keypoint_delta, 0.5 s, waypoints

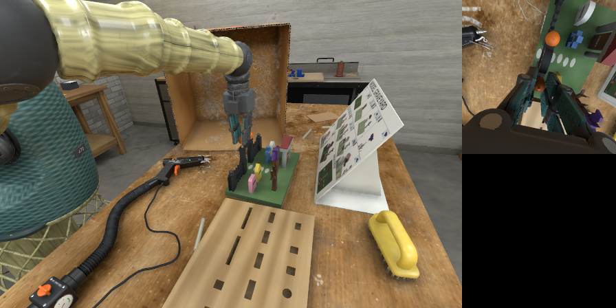R 8 316 636, 0 100 0, 91 0 -41, 18. Base. Camera 479, -4 51 86, 100 8 0

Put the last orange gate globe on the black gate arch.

R500513500509500498493500504 B500500500
